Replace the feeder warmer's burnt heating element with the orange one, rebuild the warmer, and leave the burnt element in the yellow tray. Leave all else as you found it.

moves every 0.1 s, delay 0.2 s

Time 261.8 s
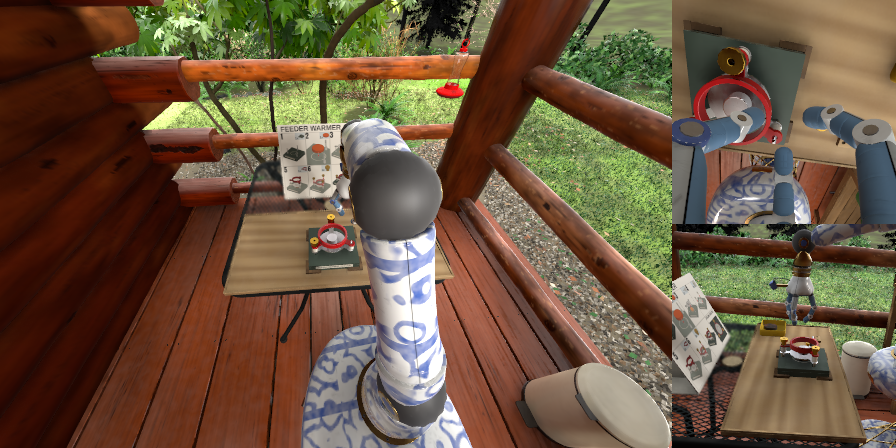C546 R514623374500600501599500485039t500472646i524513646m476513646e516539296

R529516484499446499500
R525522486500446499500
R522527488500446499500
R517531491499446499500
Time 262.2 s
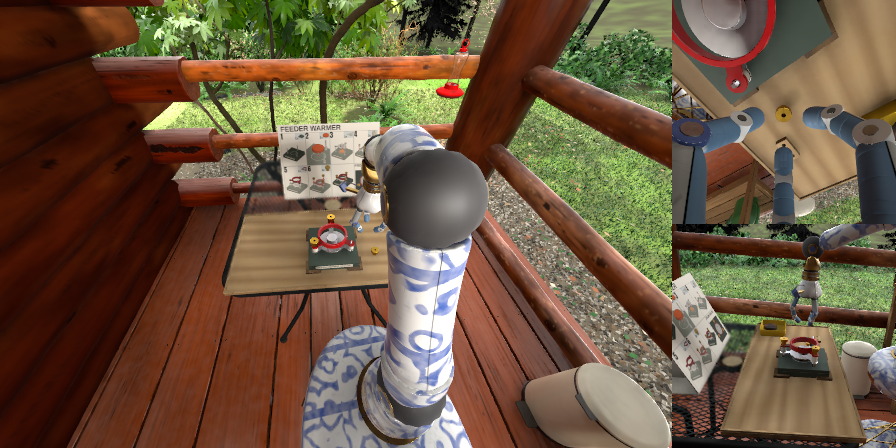C546 R527630367500600501580499560039t500472646i524513646m476513646e524536292

R512533494499447499500
R506530497500455499500
R503523498500466499500
R501513499500480500500
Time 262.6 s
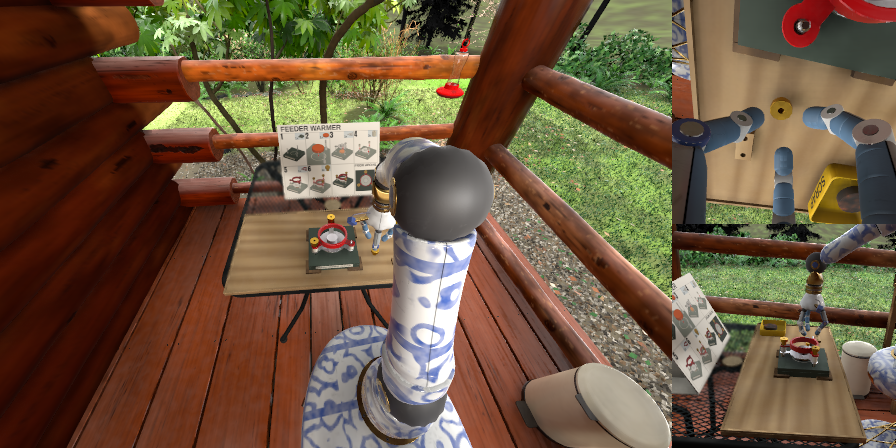C546 R533645364500600500508500600039t500472646i524513646m476513646e527537295

hold
hold
hold
R500505500
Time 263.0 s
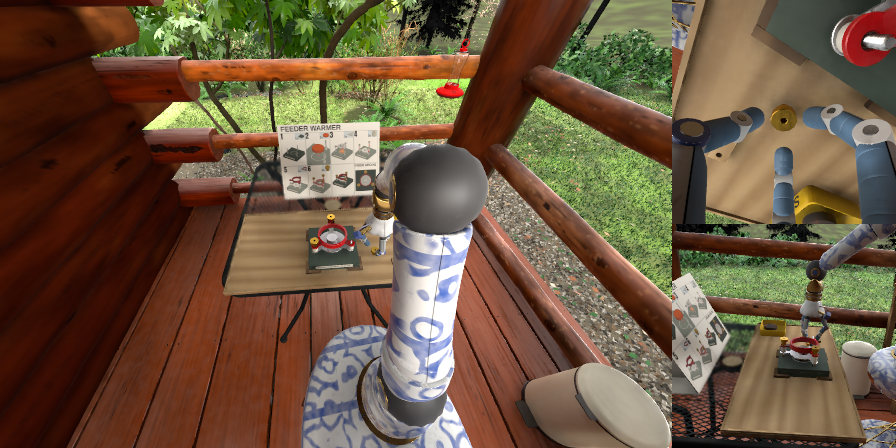C546 R534648363500600500490500600039t500472646i524513646m476513646e527538297

R500511500
R500512501
R500510500t500502500i498499500m502499500
R500507500t500507500i493496500m507497500
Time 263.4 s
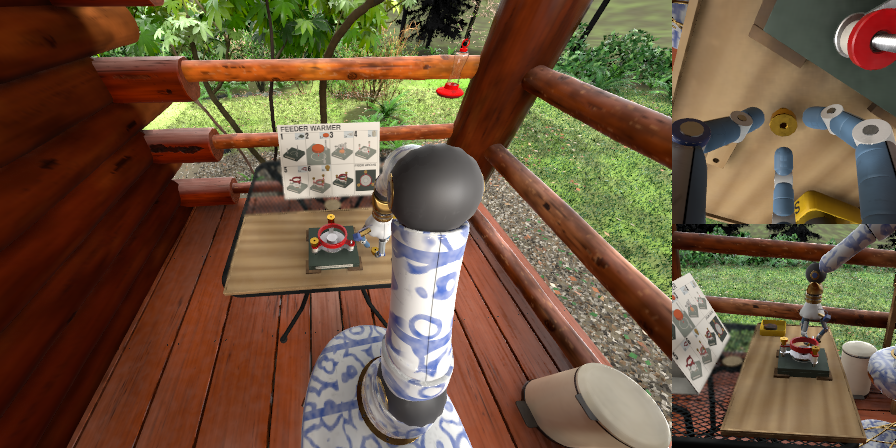C546 R534651364500600500490500600039t500472646i524513646m476513646e527538298

Rt500511500i490495500m510495500
Rt500508500i493497500m507496500
R500500500t500503499i495498498m504497498
Rt500505498i492495496m507496496
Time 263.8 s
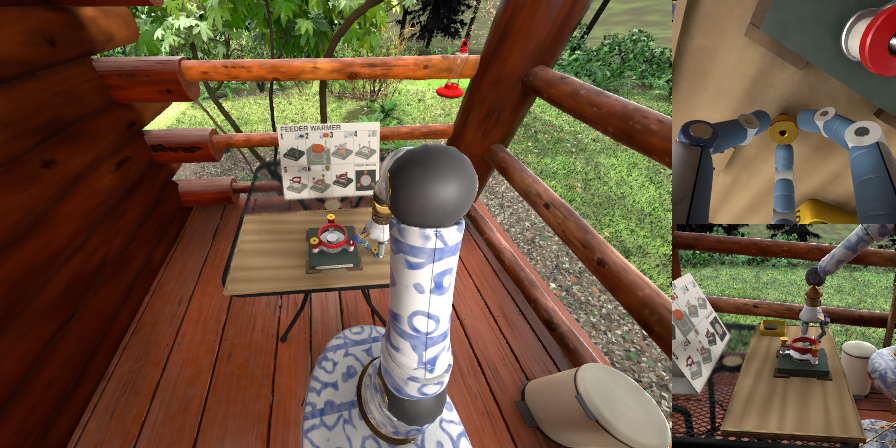C546 R534653364500600500490500600025t500480646i518510647m483510646e527539300

Rt500508496i488493494m511494494
R500498500500498500500i490494495
R500491500500491499500
R500484500500482499500
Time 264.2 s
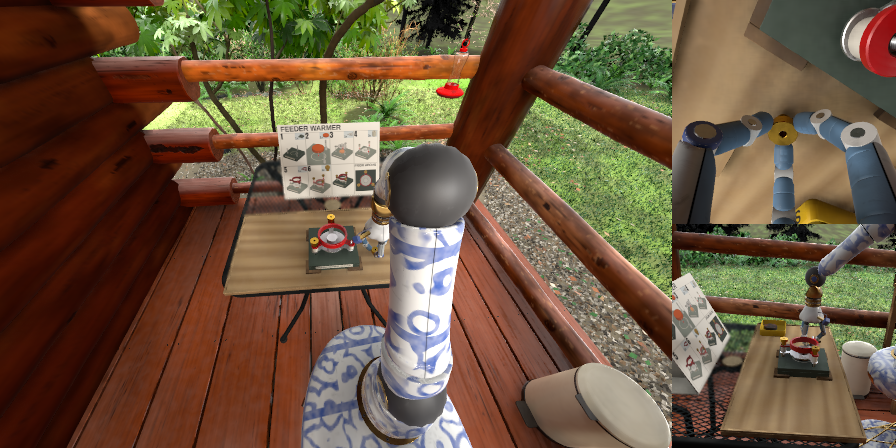C546 R534653364500600500490500600021t500481646i516509646m484509646e527539300

R499479499500467500500
R499477499499454500500
R498476500500448499500
R496477500500447499500
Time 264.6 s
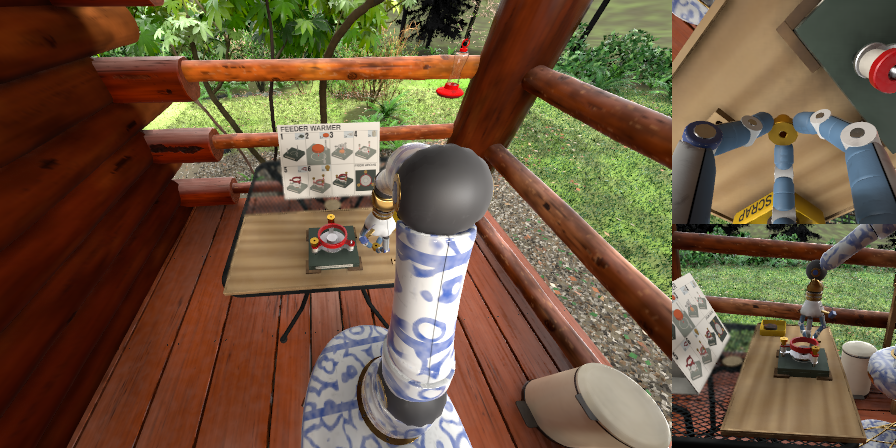C546 R533646363500600501455500589021t500481646i516509646m484509646e528538297

R494478499499447499500
R492478499499448499500
R490480499499448499500
R487481498499447499500
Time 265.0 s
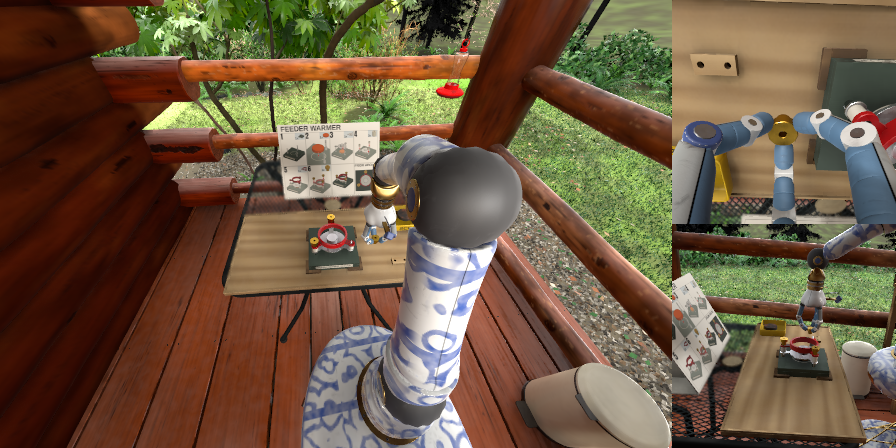C546 R531637363501600500405501531021t500481646i516509646m484509646e531536291

R484484498499447500500
R481487498500447500500
R479491497500447500500
R478495497499447499500
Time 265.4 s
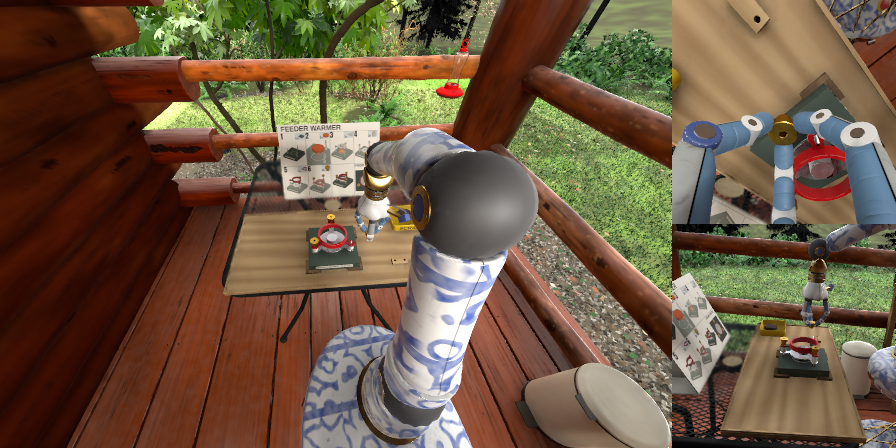C546 R524628362501600501416501446021t500481646i516509646m484509646e531534287

R478498497499448499500
R479499498500452500500
R485499498500465500500
R491500499500480500500
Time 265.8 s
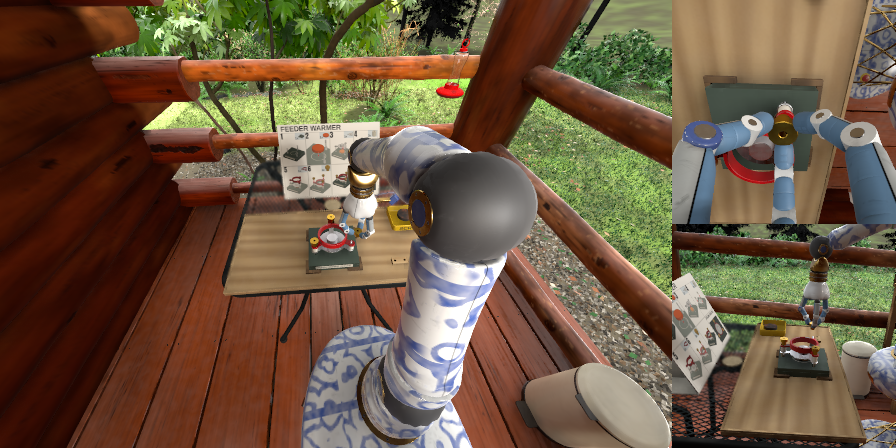C546 R515627361501600500477501403021t500481646i516509646m484509646e530534286

R496500500500491501500
hold
hold
hold
